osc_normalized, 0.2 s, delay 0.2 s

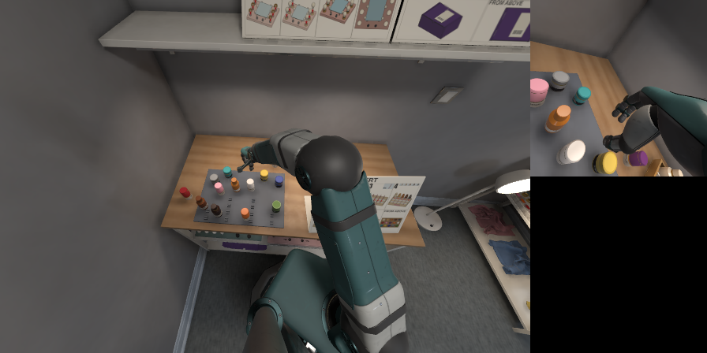R 352 559 169, 1 0 -100, 48 88 0, 37, tips 15 21 124, 24 73 125, 6 73 125. Base. Head 35 58. Camera -4 213 850, 43 30 -85, 58 -82 0

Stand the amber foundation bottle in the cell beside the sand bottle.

[-0.178, 0.074, -0.058, 0.006, 0.003, 0.079, 0.23, 0.000, 0.000, 0.000, 0.000, 0.000, 0.000, 0.000, 0.000, 0.000, 0.000, 0.000, 0.000, 0.000, 0.000]
